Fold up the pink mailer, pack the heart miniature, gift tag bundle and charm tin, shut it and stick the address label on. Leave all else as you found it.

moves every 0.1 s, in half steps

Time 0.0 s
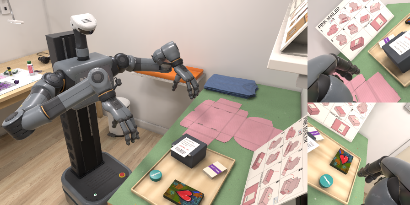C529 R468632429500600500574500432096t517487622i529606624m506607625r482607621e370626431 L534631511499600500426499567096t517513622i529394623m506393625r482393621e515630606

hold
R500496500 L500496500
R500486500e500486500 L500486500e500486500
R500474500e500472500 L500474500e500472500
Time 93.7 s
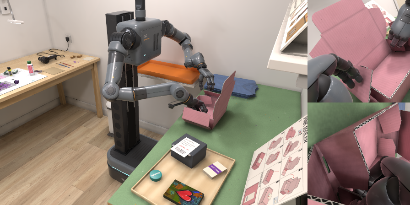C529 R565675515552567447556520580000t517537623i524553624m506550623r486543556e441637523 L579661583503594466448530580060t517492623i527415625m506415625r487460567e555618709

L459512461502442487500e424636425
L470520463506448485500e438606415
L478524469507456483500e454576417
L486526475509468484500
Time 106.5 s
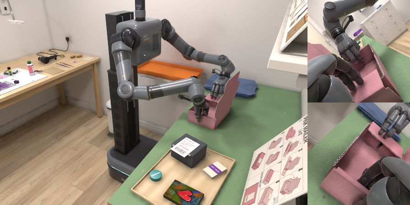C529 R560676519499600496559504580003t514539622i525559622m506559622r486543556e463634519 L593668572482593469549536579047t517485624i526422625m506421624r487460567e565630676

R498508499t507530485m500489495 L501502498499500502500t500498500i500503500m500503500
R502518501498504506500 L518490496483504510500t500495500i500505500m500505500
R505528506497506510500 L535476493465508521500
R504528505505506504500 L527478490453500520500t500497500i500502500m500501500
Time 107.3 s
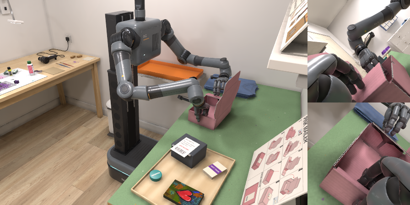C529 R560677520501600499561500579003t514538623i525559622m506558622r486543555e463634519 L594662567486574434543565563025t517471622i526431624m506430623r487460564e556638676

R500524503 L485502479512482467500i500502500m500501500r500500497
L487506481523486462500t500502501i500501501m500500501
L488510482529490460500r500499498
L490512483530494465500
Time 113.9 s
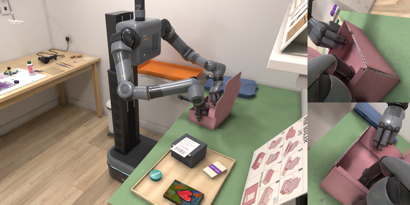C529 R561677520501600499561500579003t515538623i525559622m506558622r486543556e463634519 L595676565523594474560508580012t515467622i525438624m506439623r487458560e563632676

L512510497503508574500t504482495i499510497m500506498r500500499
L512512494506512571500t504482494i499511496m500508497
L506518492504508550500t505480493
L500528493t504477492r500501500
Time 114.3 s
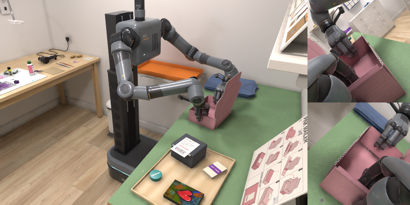C529 R561677520501600499561500579003t515538623i525559622m506558622r486543556e464634519 L595675565485596474558529576012t515470623i525442623m506441622r486457558e568628664

L500530493511500505500t504474491
L499532492521500495500t505473490i499508497m500506497
L497532490526498494500t505473490r500501501
L497530490526498494500t505472489i499508497m500507497
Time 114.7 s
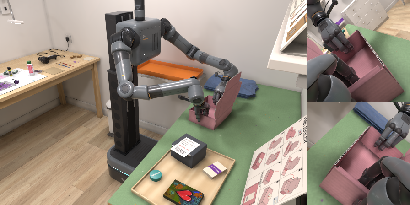C529 R561677520501600499561500579003t515538623i525559622m506558622r486543556e464634519 L595675565494599486560515579009t515469623i524444623m506443621r486457555e570626663

L495530489527498493500t505472489i499508497
L497528488527500493500t505472488r500500502
L495528486529500491500t505471488i499507497m500505497
L494524488526500492500t505471488m500505498
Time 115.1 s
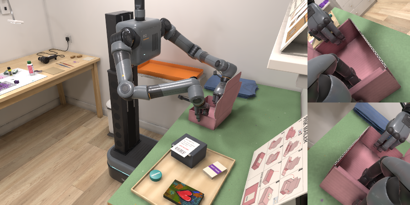C529 R561677520501600499561501579003t515538623i525559622m506558622r486543556e464634519 L596676565506600504559493580004t515467622i524446621m506445620r486457555e572623660

L496510492512500501500t505471487i499507497m500505498
L501498496493500513500r500500501
L503492500476500522500
L504490501464500529500
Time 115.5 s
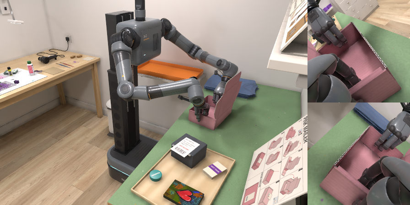C529 R561677520501600499561500579003t515539623i525559622m506558622r486543556e463634519 L595675565498600496560504580005t515467622i524446622m506445621r486456557e572624660

R498524499 L506498502462500532500
L504508501463498530500t506470487
L502520497478498521500
R497524498 L497528493t506469486m500506496
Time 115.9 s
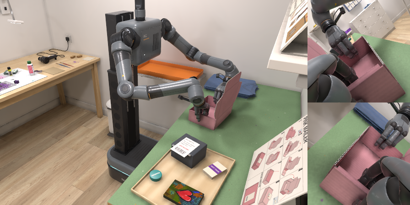C529 R561677520501600499561501579003t515538623i525559622m506558622r486543556e463634519 L596675565484595475558530576006t515468623i524446622m506445621r486455558e569628663

L495530489510498500500
L495530489522498494500m500505497
R498524499 L494530488526498492500
L494530488526498492500
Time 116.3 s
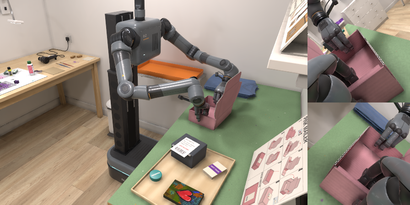C529 R561677520501600499561501579003t515538623i525559622m506558622r486543556e464634519 L596675565494599487560514579004t516467622i524447622m506445621r486457556e570626662

R498524499 L494528488526498492500
R498524499505502504500 L494528488526498492500
L492526487527500490500t505471487
L492526487528500488500
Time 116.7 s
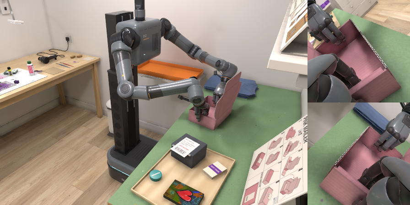C529 R561677520501600499561500579003t515538623i525559622m506558622r486543556e463634519 L596676565505600504560494580003t515467622i524447621m506446620r486457556e572624659

L494524488517500493500
L494524491508500499500
L496522492
hold
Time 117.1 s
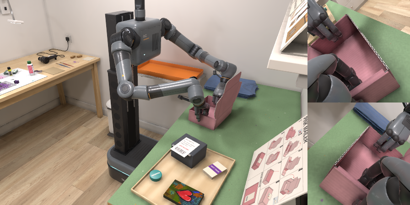C529 R561677520501600499561500579003t515538623i525559622m506558622r486543556e463634519 L596676565508599509559488580004t515467622i524448621m506446619r486457556e573622657

L497520493500500503500
L501514496494502508500
L506506499488504513500
L506502502476502520500
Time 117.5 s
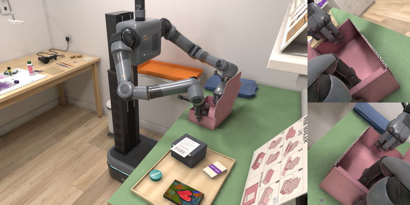C529 R561677520501600499561500579003t515538623i525559622m506558622r486543556e463634519 L596676565502600502561497579004t516466622i524447621m506446620r486457556e573623658

L508502503466500527500
R498524499 L506506505463500530500
L506512502464498529500m500505497
L503526500478498521500
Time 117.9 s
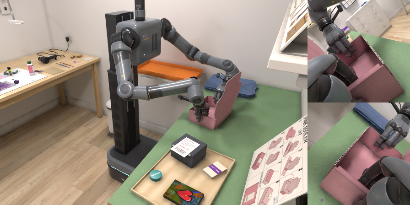C529 R561677520501600499562500579003t515538623i525559622m506558622r486543556e463634519 L596675565484596476559529575005t516467622i524446622m506445621r486455558e569627662

R497524498 L499536494495498511500
L497538493512498501500m500505497r500501499
L497538490522498494500
L497538490526496492500
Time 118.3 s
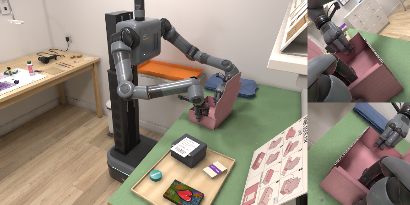C529 R561677520501600499562500579003t515538623i525559622m506558622r486543556e464634519 L596676565491598482561520577004t516466622i524445622m506444621r486456557e569627662

R498524499 L495538489526496492500
L495538489527498493500r500501499
R498524499 L495536489529500491500
L495536489528500488500
